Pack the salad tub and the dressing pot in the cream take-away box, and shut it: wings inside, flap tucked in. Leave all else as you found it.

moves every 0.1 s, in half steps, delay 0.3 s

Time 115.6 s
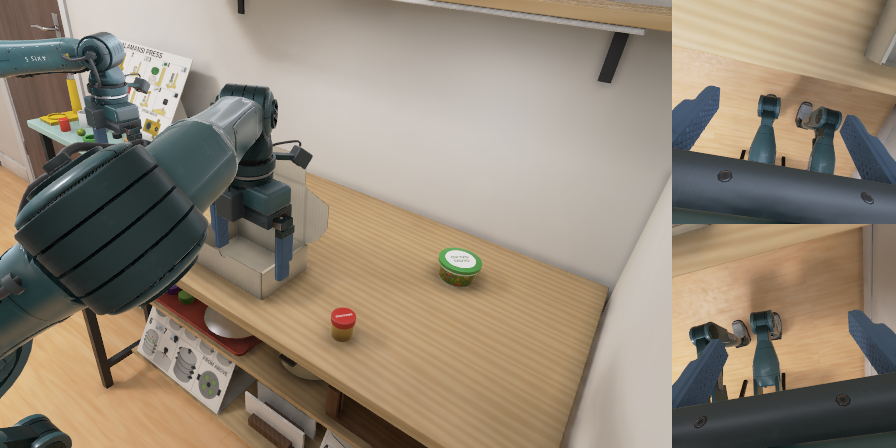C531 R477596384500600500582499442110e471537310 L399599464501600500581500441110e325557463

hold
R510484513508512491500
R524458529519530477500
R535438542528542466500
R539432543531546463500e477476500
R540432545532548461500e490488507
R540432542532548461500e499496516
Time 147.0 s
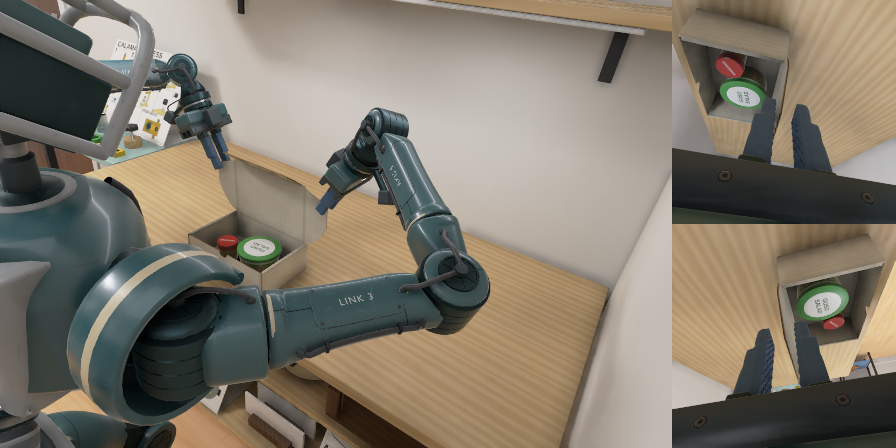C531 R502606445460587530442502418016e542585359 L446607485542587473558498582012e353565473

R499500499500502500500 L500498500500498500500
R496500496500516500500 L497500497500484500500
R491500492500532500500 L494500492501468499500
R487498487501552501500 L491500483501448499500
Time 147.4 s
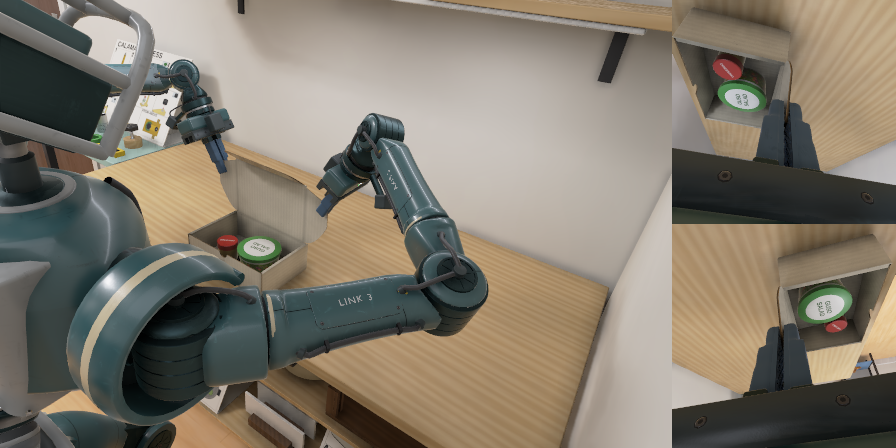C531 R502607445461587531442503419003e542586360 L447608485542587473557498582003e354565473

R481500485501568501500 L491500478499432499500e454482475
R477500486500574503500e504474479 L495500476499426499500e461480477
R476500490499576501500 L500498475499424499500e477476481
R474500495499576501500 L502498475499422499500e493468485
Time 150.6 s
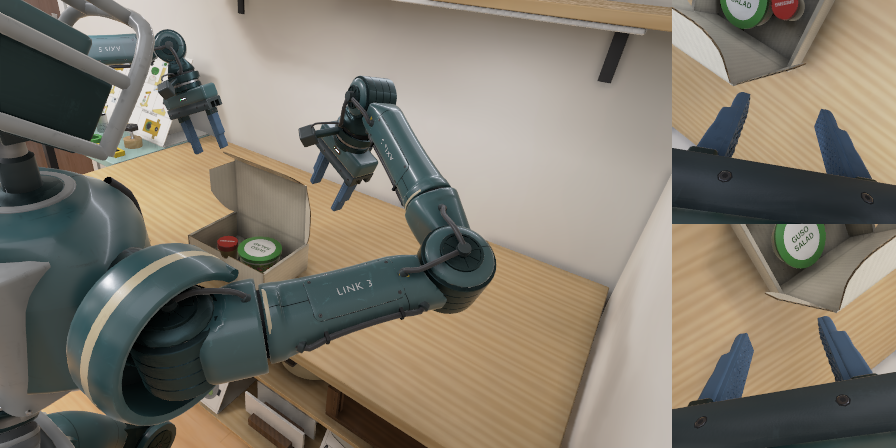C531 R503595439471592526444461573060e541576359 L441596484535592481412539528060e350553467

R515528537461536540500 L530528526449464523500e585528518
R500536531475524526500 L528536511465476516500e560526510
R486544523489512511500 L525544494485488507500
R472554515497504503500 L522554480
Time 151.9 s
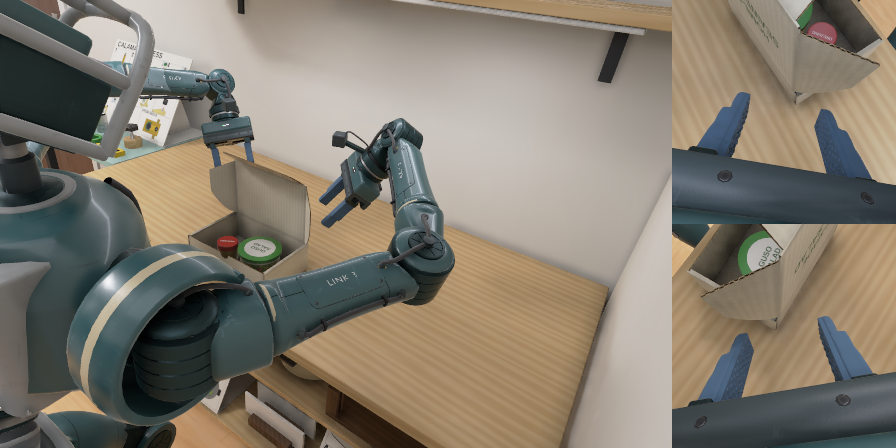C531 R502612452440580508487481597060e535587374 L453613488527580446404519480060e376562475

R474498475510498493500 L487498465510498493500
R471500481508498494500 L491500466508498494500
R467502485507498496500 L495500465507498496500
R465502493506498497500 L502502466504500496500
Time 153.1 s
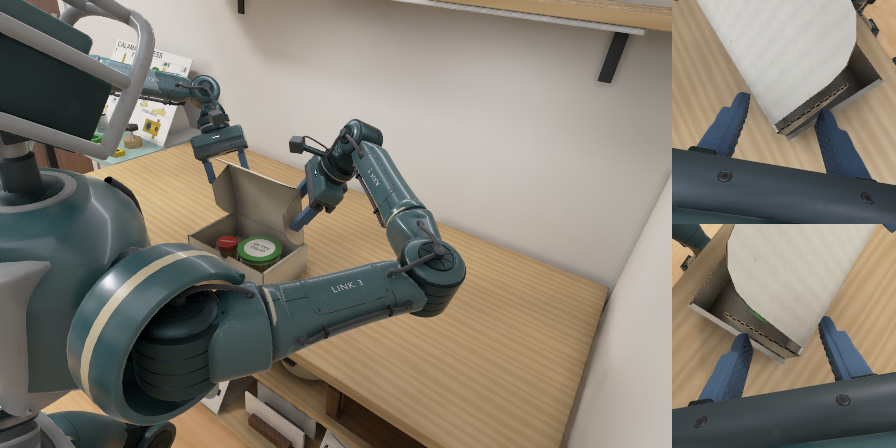C531 R486612448447583516483471594060e538587370 L455613471535583456406529480060e365557472

R486524480539500471500 L486520480541500472500e431524488
R487524482541500472500 L490522482542500471500e435530490
R488524483536498471500 L490522482541502475500e445532491
R491518483516496466500 L490514485541504492500e477512495
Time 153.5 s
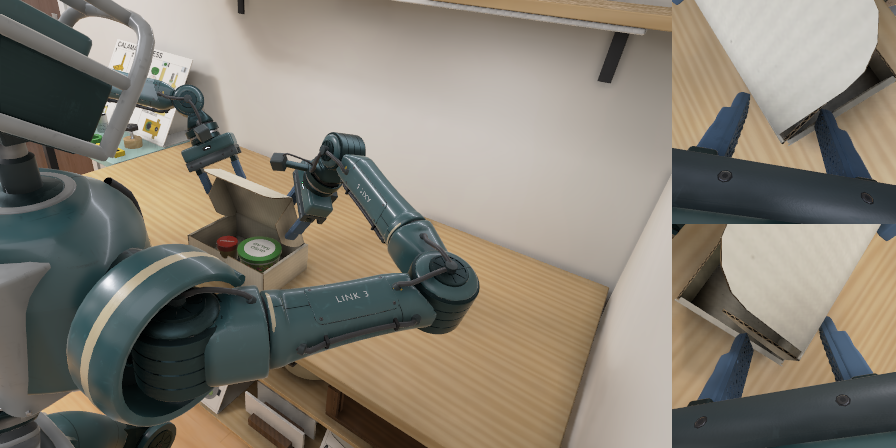C531 R484616445459585534477455586060e541588362 L453617468545585473411544487060e355558471

R496508485495496456500 L489508489540504514500e516486501
R498502482477498447500 L486504492540502536500e558452503
R498506479465498444500 L482504493540500550500
R500514477470500457500 L479510493532500545500
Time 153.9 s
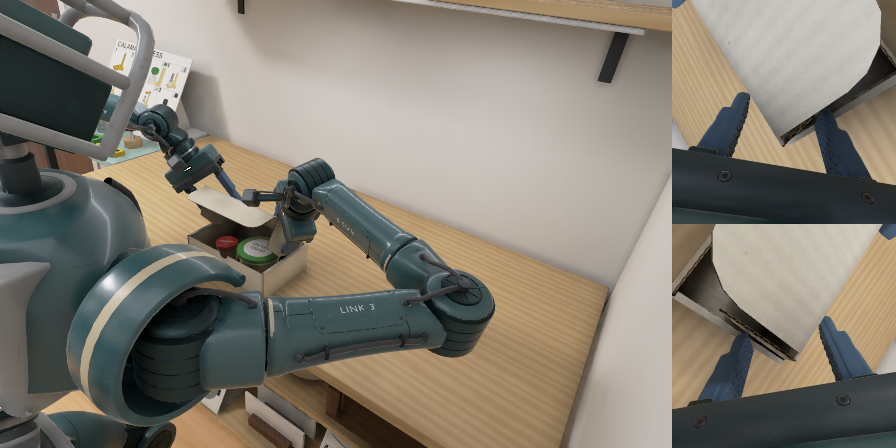C531 R482620442477581554465442573061e543589356 L451621464558581497419558504060e345563469

R500520477478500473500 L480518492520500531500
R501518482490500487500 L483518495510500515500
R506506491496500496500 L490508502504500507500
R514484505 L499484516499500501500
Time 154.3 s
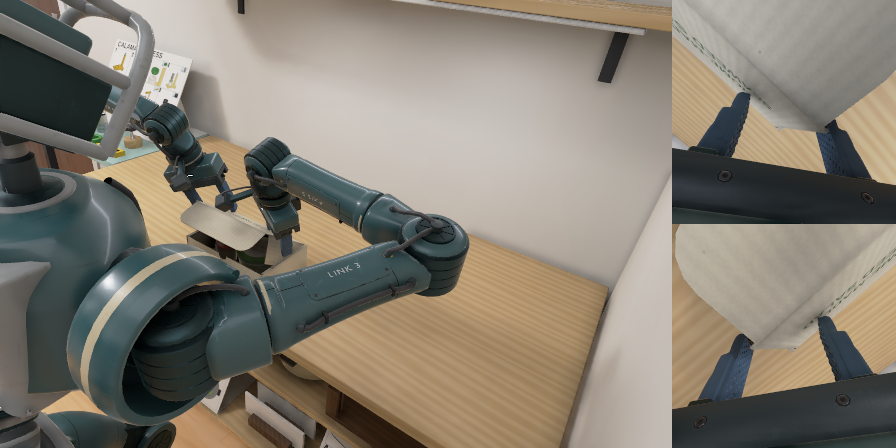C531 R482621438507592538449471581060e537578370 L448622462533592520406530517060e359552469

R522460521501500501500e503480491 L510464530496500499500
R529446534503500503500e501474490 L523456542493502496500
R532438536503500506500 L535462548487510499500
R524428524 L546484545472526503500
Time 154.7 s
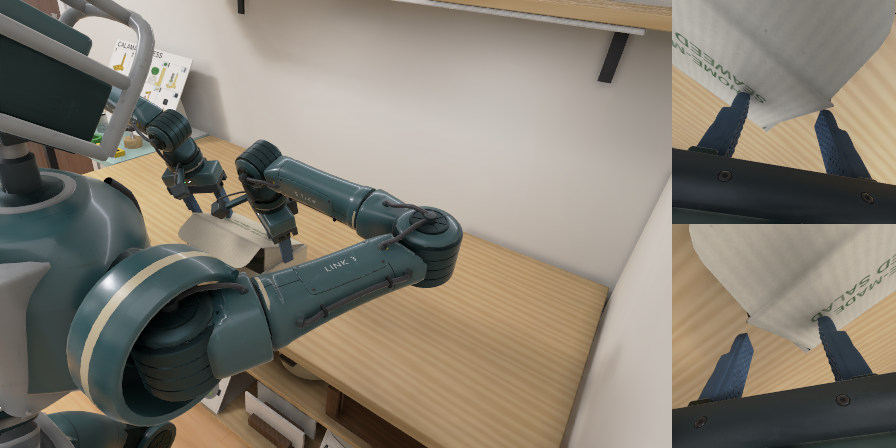C531 R483622436513593534448478582060e536577372 L445624463527593524404522518060e362550468

R511418508501496499500 L554504539456540508500
R497432500498474490500 L558520532446546509500
R489452500497452483497 L560524525448548508500
R482468502494436477500 L561532512458540506500
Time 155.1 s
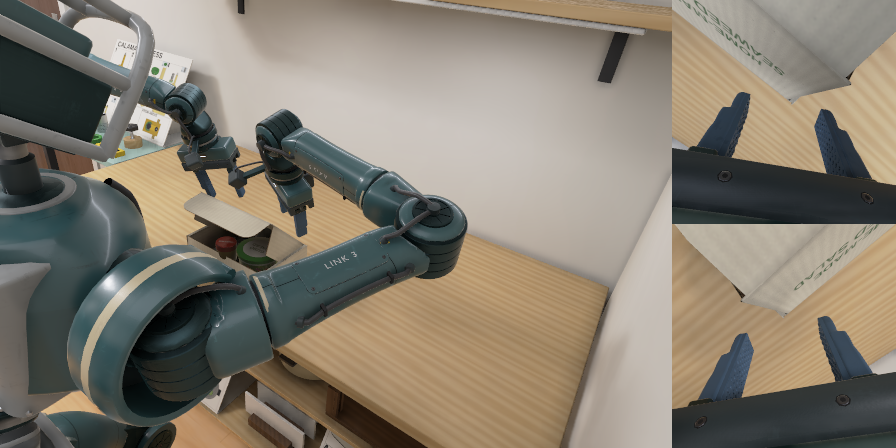C531 R489610442510593535448475582060e536572370 L452616472528595511406525524060e363552470

R473472502493426473496 L559542499472528503500
R470478502492420470500 L556556485484514502500
R472482500494418472500 L553566474
R475486500494420472500 L541566470
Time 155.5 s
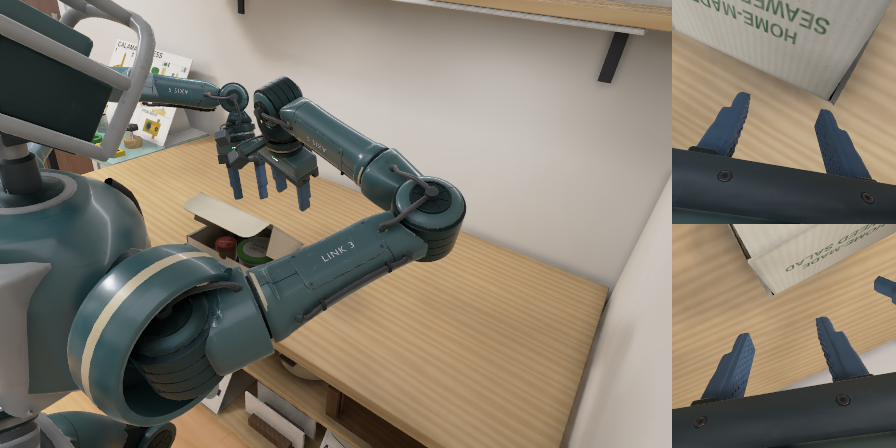C531 R487599442510593535425484564057e534566371 L464621476518593469415531543060e381565475

R473486502494420472497 L524558470e521516498
R469484503492420470500 L510534481
R465482502492418470500 L503512491501500499500
R463484501492418470500e480482517
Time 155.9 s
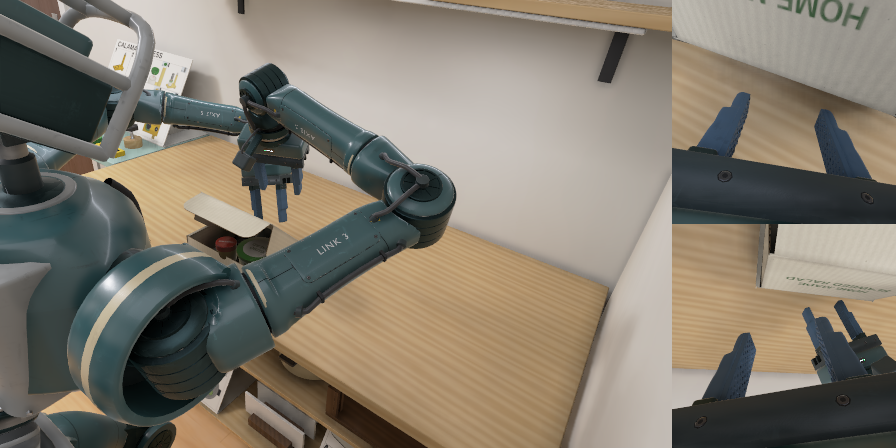C531 R481595442509593536401505512056e531564374 L475633472515591461417533546060e395573475

R462488502494420472497 L500500500
R462494505494426475500
R462500508494434477500
R455508509496458485500
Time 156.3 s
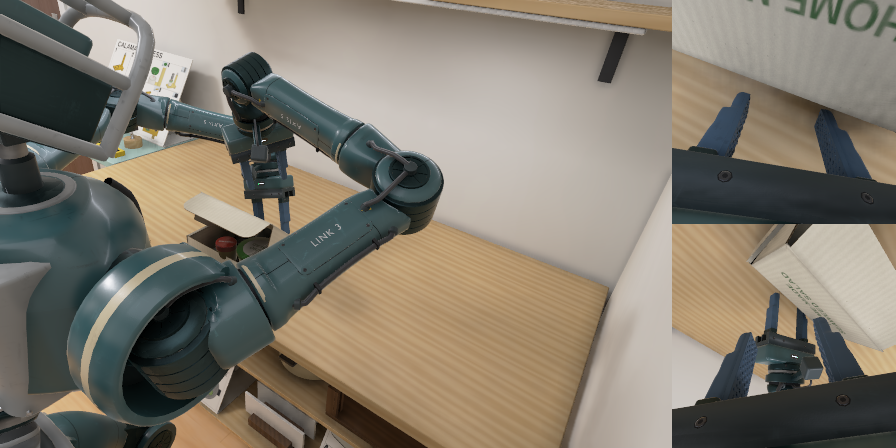C531 R474591442509593536414525456053e527561378 L476638469515591462418533546060e395574475

R446514512
R461512509
R485506504
hold
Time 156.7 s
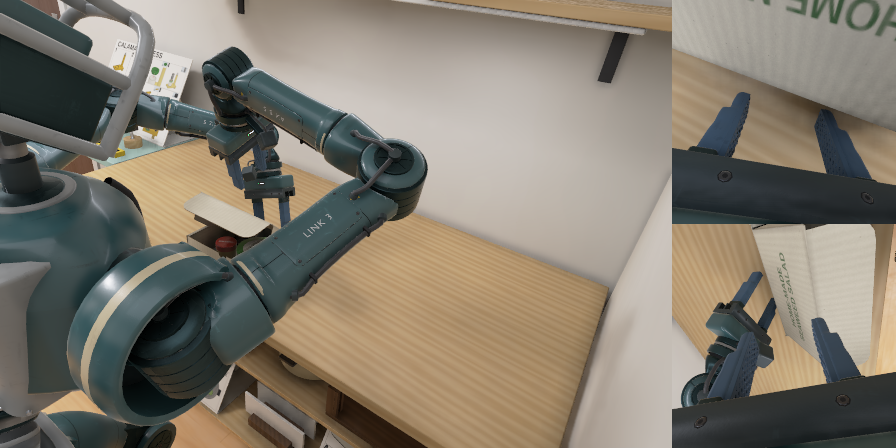C531 R466591444507593536447534423050e522560383 L476638469516591462418533546060e396574475

hold
R494526494 L499500496
R490550487 L497500492
R488560486 L496500490
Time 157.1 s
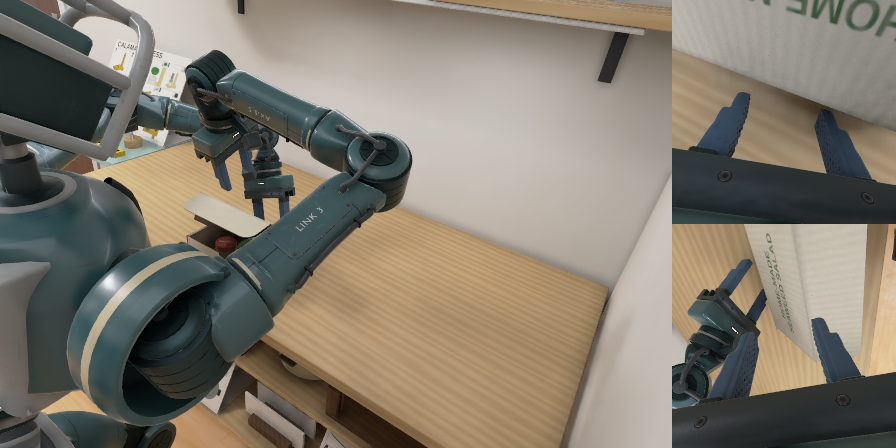C531 R461593445508593536447534422050e519559387 L476638469516591462418533546060e396573475

R490556487 L496500490
R494548492 L497500494500502500500
R500542497
R504536504
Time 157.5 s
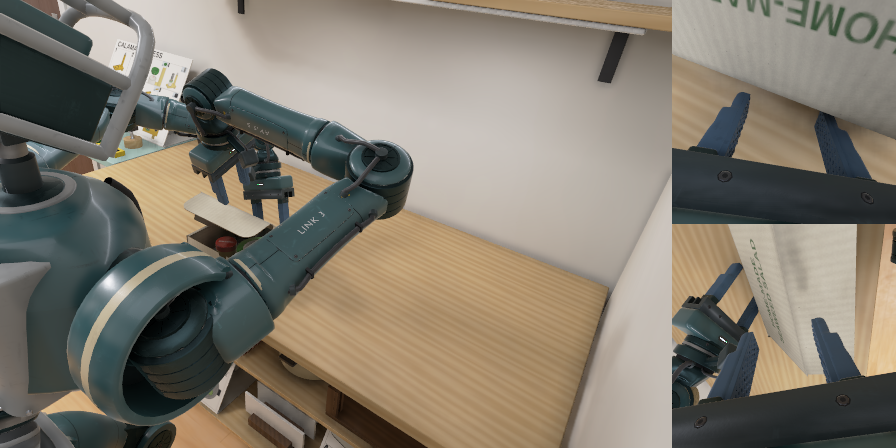C531 R459601443508593536447534422050e520563387 L476638468516591462418533546060e395573475

R506534508
R510532513
R513530515
R510532513
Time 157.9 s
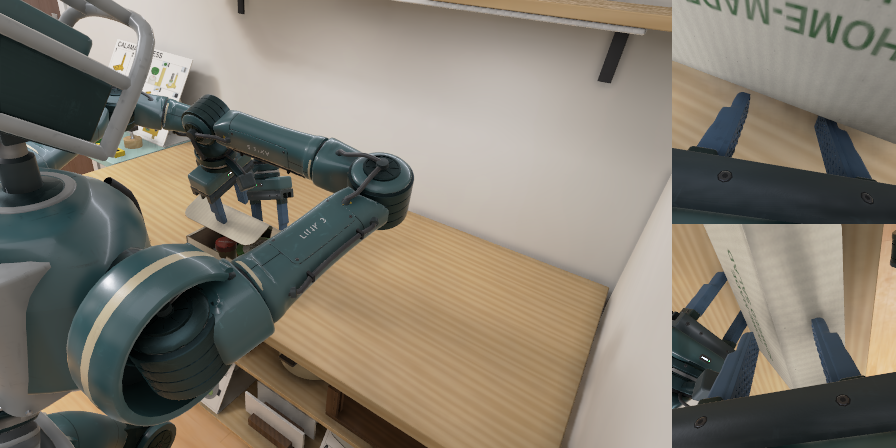C531 R459610442507593536447534422050e521567388 L476638467515591462418533546060e395573475

R504532504
R499534499
R497534494
R496532493
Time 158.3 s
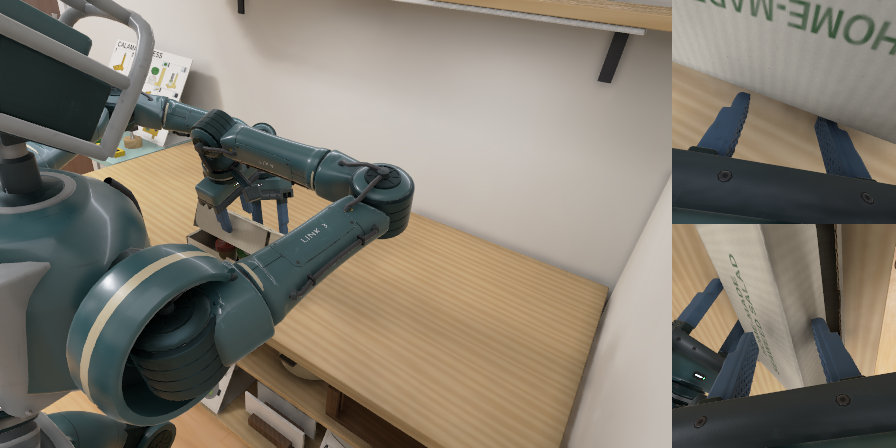C531 R460616445507593536447534422050e522571388 L476638467515591462418533547060e395573475

R496528493
R497520497
R499510499
R500504500499500499497
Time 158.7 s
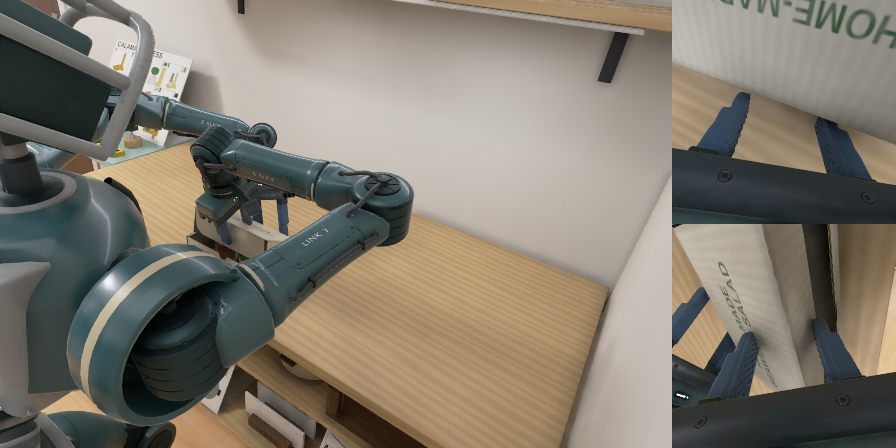C531 R460622444507593536447534422050e523574389 L476638467515591462418533547060e395573475

R500502500499500499496
hold
hold
R499506499
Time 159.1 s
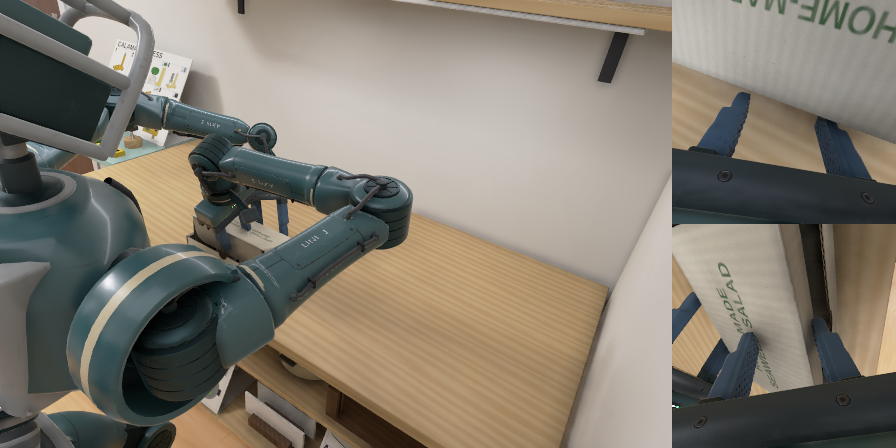C531 R459625443508593536447535423048e522575389 L476638467515591462418533547060e395573475

R496510496499500501532
R493510490
R491506489
R491506486
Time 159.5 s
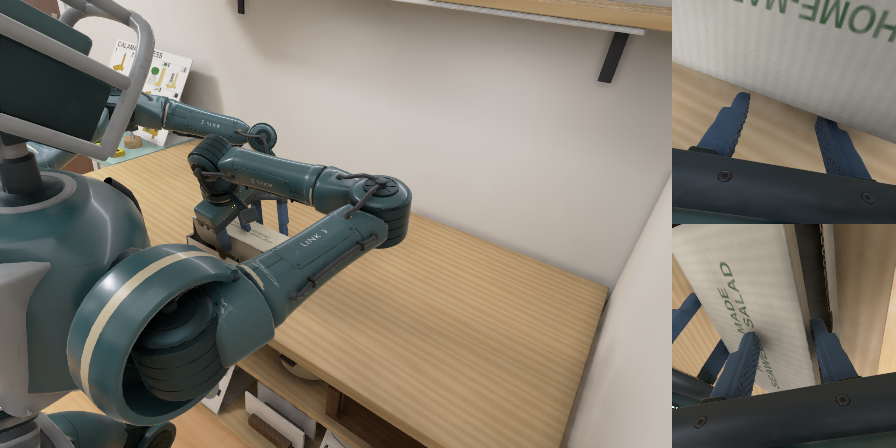C531 R459625443508593536447535422047e522575389 L476638467515591462418533547060e395573475

R491508486 L499500499
R493516487
R493526490500500500500
R496532493
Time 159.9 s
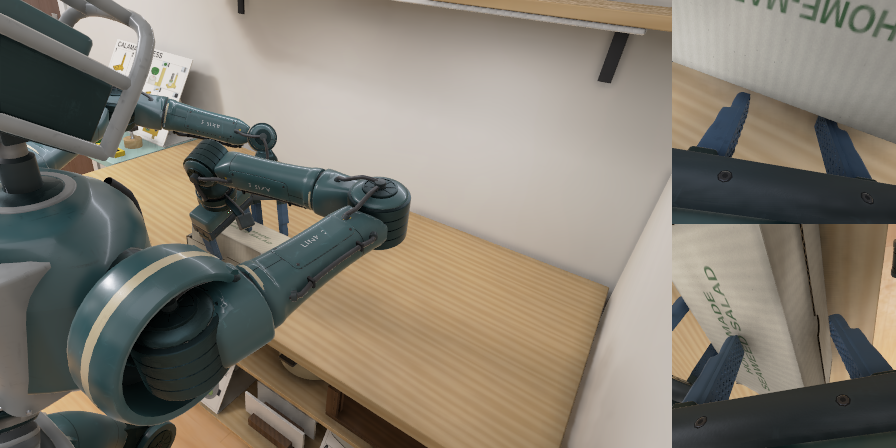C531 R458627441508593536447534422079e522576390 L476638467515591462418533547060e395573475

R496530496
R499524499
R500516500
hold
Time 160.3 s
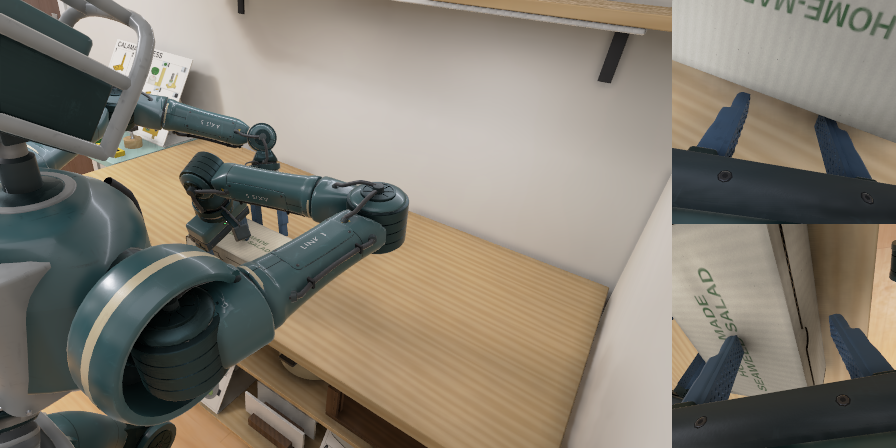C531 R457632439508593536447535423079e522578390 L475638467515591462418533546060e394573475

hold
hold
R501476499 L504480513500500500503
R506448497499500501505 L502454527500500500514
R521434487 L482428533
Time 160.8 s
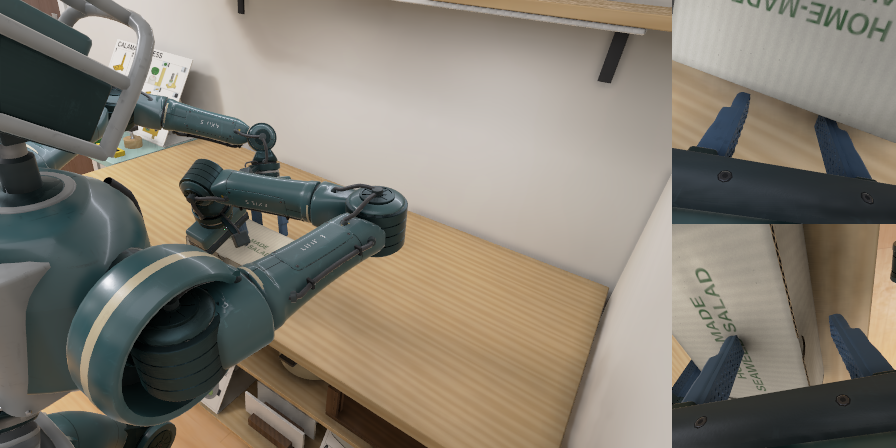C531 R456634439508593537447535423079e522580390 L475638467515591462418533546060e394573475

R539440474500500500512 L458418535500500500516
R559448459 L440418536
R573452448499500501509e557478419 L428428534499500501515
R581452442e559482404 L416442532
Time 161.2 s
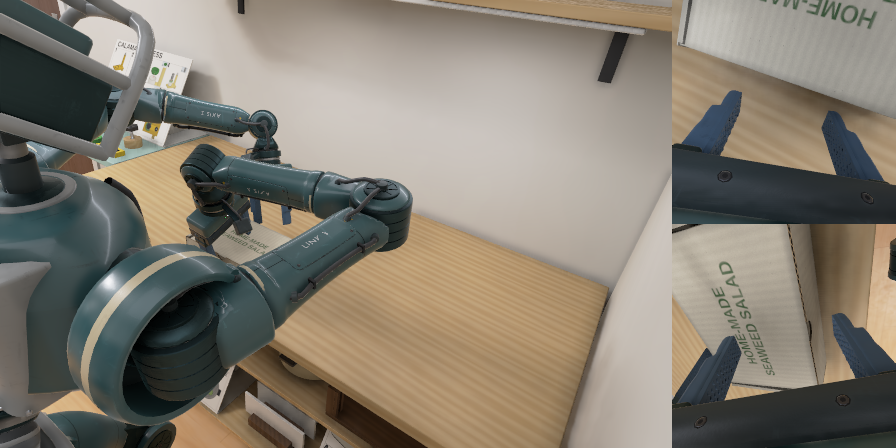C531 R458626438508593536447535423084e523576388 L474630471515591462418533547074e393570475

R583452444500500500508e554486399 L406454531500500500514
R581452445500500500500 L400462531500500500500
R576456448 L404468527
R550472465 L439480516
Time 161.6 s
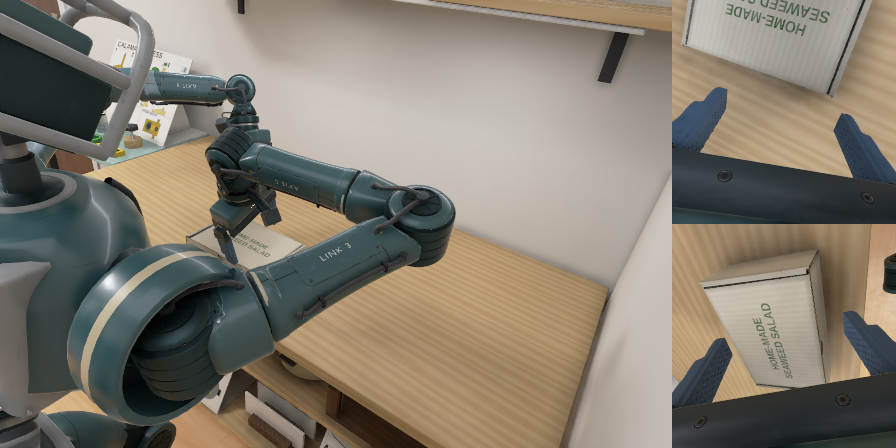C531 R472615428507593536447534423102e534571372 L460615478515591462418533546098e380564475

hold
L499500501
hold
R500500500
